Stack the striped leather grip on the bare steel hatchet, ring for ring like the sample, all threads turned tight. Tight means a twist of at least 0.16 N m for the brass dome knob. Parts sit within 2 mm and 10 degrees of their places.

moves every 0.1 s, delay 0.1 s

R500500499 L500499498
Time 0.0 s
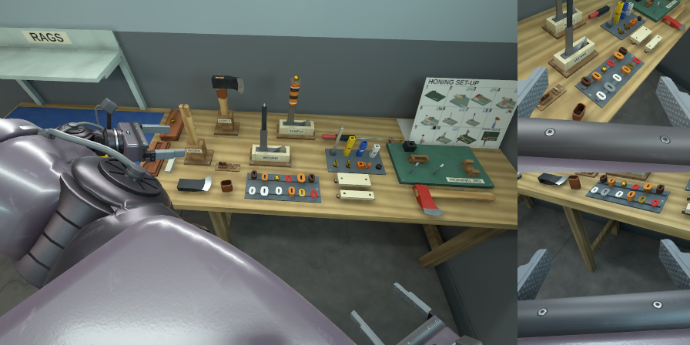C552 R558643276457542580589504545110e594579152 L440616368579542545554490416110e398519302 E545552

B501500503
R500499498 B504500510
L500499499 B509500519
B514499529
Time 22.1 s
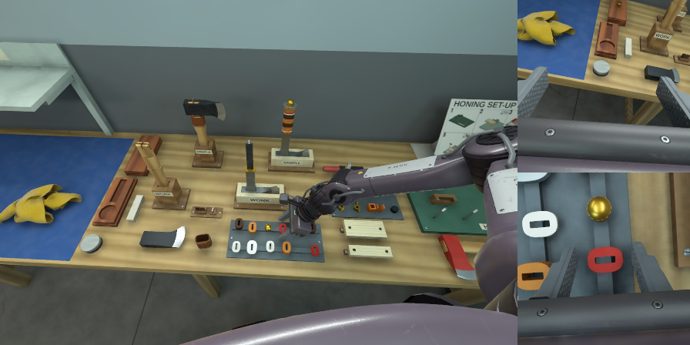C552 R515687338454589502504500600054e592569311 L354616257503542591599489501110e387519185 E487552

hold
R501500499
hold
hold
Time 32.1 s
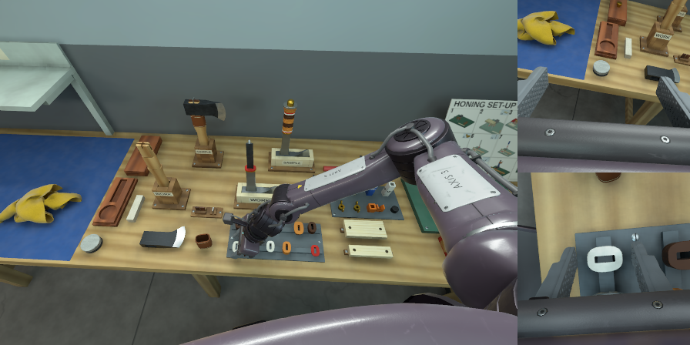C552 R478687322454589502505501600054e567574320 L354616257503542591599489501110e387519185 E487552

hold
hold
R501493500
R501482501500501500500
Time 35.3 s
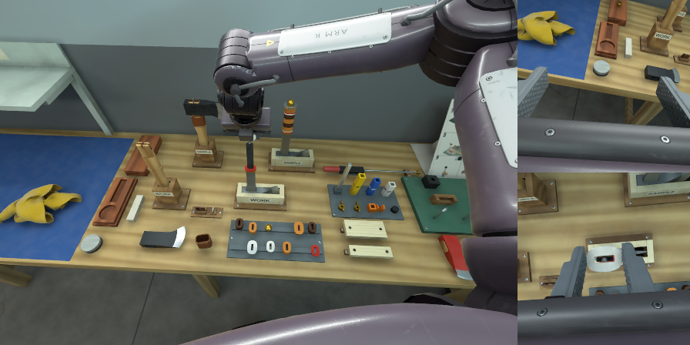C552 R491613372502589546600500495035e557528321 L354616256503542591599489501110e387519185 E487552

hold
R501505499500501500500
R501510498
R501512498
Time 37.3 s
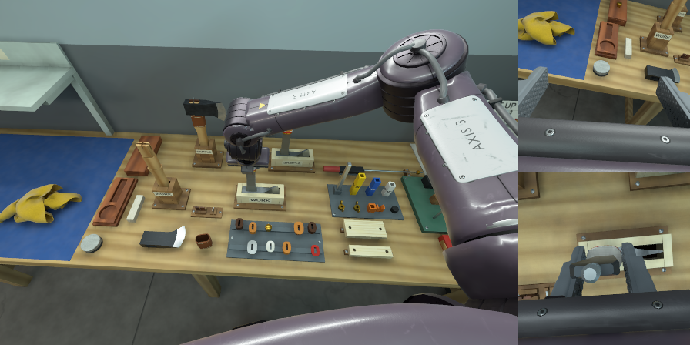C552 R491644372502588547600500495035e551544325 L354616257503542591599489501110e387519185 E487552

hold
hold
hold
R501498494500499500500
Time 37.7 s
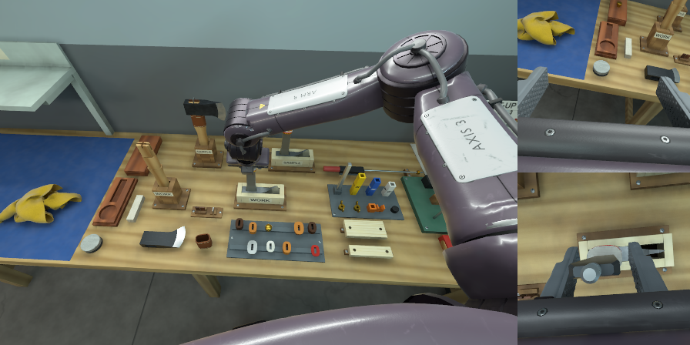C552 R491645371502589546600500495048e551544325 L354616257504542591599489501110e387519185 E487552

R500496485500497500500
R499497477500493500500
R499499471500489500500
R500504474500486500506
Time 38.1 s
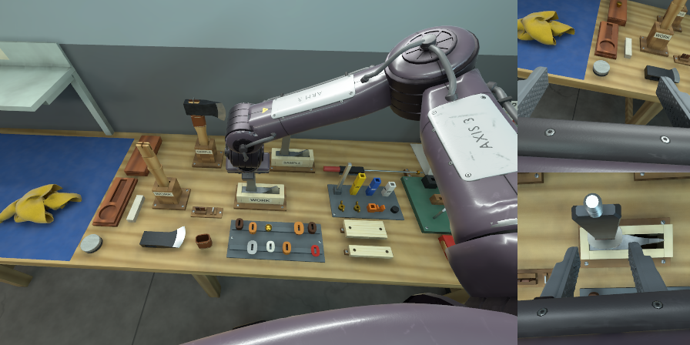C552 R490644364499589546600500503048e553543325 L354616256504542591599489501110e387519185 E487552

R501509482500483500500
R501513488500482500500
R501514490500482501500
R501514490500482501500e517509499
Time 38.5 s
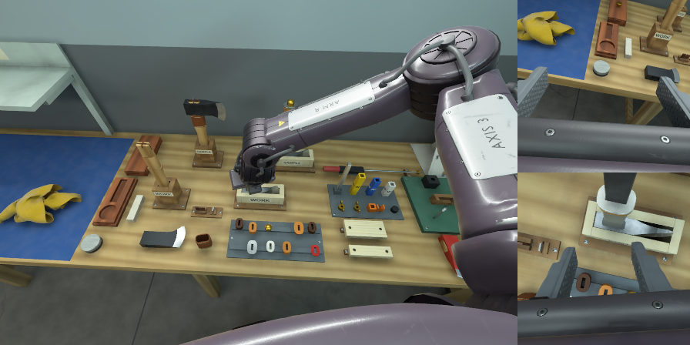C552 R489649357487589545596500528054e559543325 L354616257503542591599489501110e387519185 E487552

R501513491500482500500e520515498
R501514490500482500500e520517497
R501514490500482500500e518517497
R501513490500482500500e517516496
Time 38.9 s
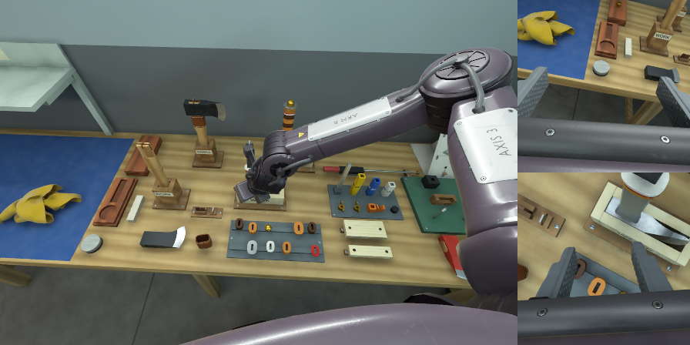C552 R489655353475589539585500553054e567548324 L354616257504542591599489501110e387519185 E487552

R501513490500482501500e515512497
R501513489500482501500e512510496
R501514489500482500500e510514496
R502514490500482500500e507511497
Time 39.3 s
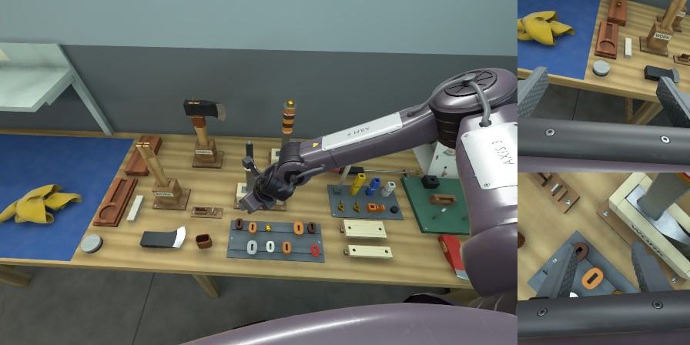C552 R489662348465589531567500574054e574555322 L354617257504542591599489501110e387520185 E487552

R502514489500482500500e507511497
R502512489500482500500e505511497
R502514489500482500500e505512497
R502514489500482500500e506515496
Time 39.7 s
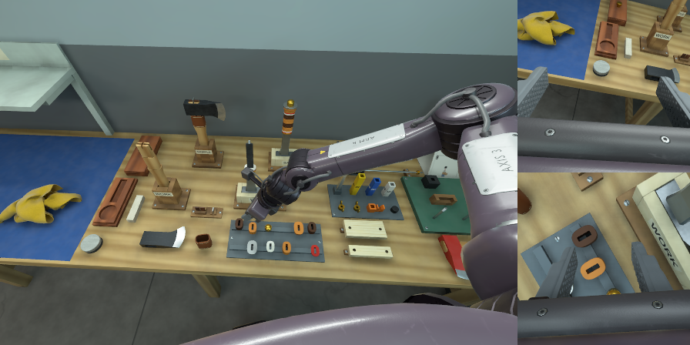C552 R490668344459589520544500590054e577559320 L354616257503542591599489501110e387519185 E487552

R502513489500482500500e503513497
R502513489500482500500e497507500
R502512490500483501500e495505501
R502510491500486500500e497507500
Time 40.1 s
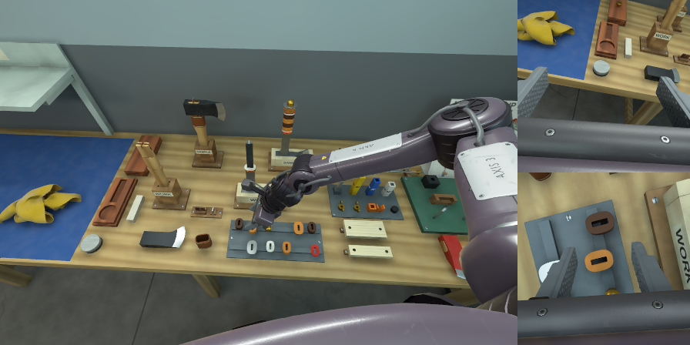C552 R490674339455589508517500599054e578564319 L354616257503542591599489501110e387519185 E487552

R502507493500491500500e499507499
R502504496500495500500e500505499
R502501499500498500500
hold
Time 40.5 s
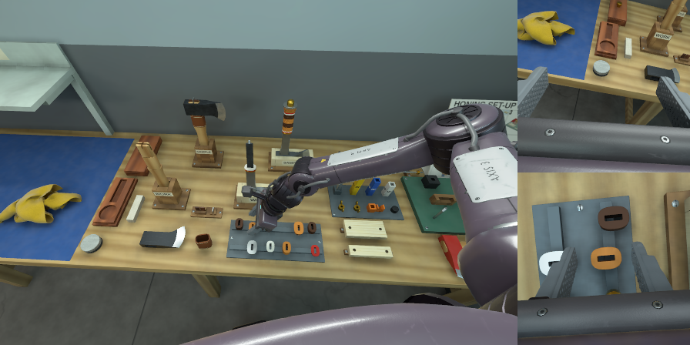C552 R490677337454589502505500600054e578566319 L354616257503542591599489501110e387519185 E487552

hold
R501506499
R501513500
R501515500500499501500
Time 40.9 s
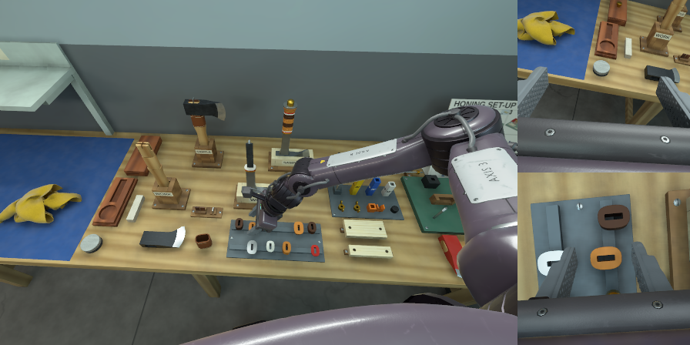C552 R490679337454589502505501600054e578567319 L354616257503542591599489501110e387519185 E487552

R501513500
R501511499501500500500
R501509499
R501505499
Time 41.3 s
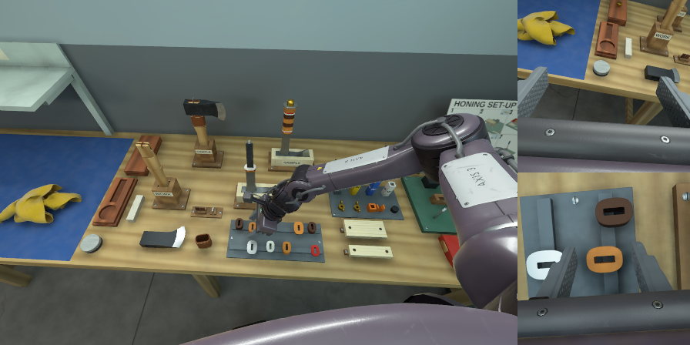C552 R490685337454589502504500600054e576571319 L354616257503542591599489501110e387519185 E487552

hold
hold
R501499500500500500476
hold
hold
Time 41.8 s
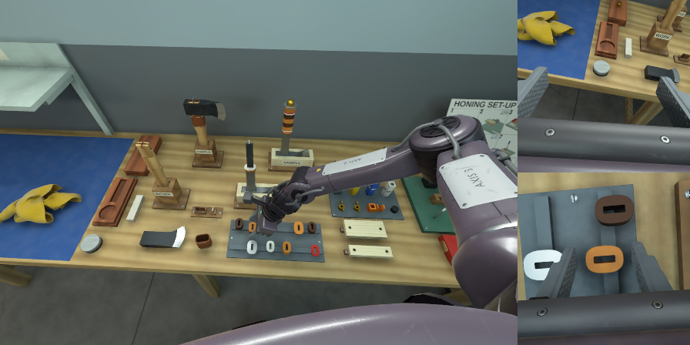C552 R491685337454589502504500600054e575572319 L354616257503542591599489501110e387519185 E487552

hold
hold
hold
R501498499
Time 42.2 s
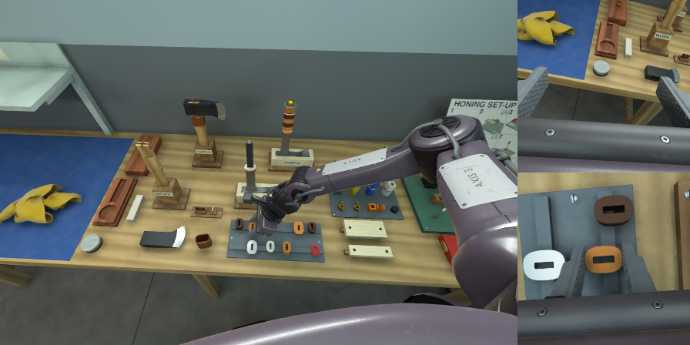C552 R490685337454589502504500600035e575572319 L354616257503542591599489501110e387519185 E487552

R501488499
R501476501500502500500
R500470504500508500500
R500467506500513500500
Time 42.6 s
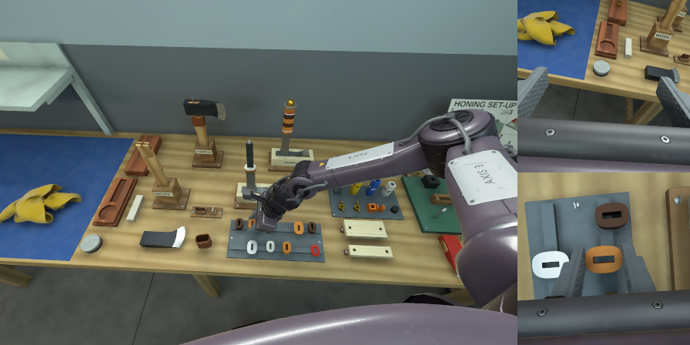C552 R490680337454589503505500600035e577569319 L354616256504542591599489501110e387519185 E487552

R500465508500516500500
R500464510500518500500
R500464510500519500500
R500464510500519500500e505485500
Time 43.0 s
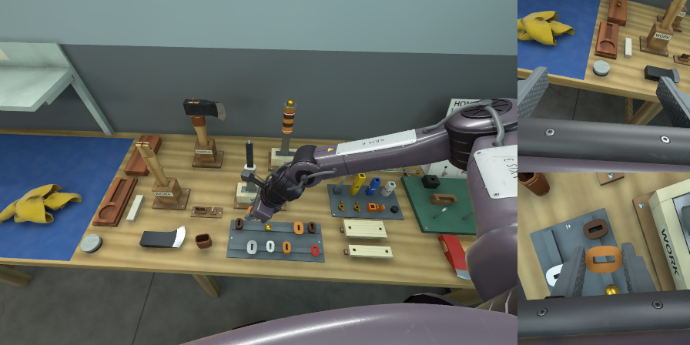C552 R490663342456589515532500595035e583563318 L354616257504542591599489501110e387519185 E487552

R500463510500518500500e503484501
R500463509500518500500e500484502
R500464509500519500500
R500464509500519500500
